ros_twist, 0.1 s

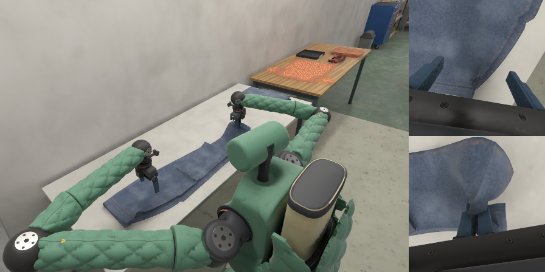R 540 -542 102, 0 -6 -100, 1 -100 6, 6. L 545 181 129, 0 1 -100, -100 0 0, 104. Base. Camera -236 599 955, 57 -60 -56, -74 -67 -5

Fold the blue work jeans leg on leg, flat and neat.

right_twist: {linear: {x: 0.006, y: 0.062, z: 0.081}, angular: {x: -0.12, y: 0.00, z: 0.00}}
right_gripper: {position: 0.003}
left_twist: {linear: {x: 0.000, y: 0.000, z: 0.000}, angular: {x: 0.00, y: 0.00, z: 0.00}}
left_gripper: {position: 0.104}
cmd_vel: {linear: {x: 0.000, y: 0.000}, angular: {z: 0.00}}
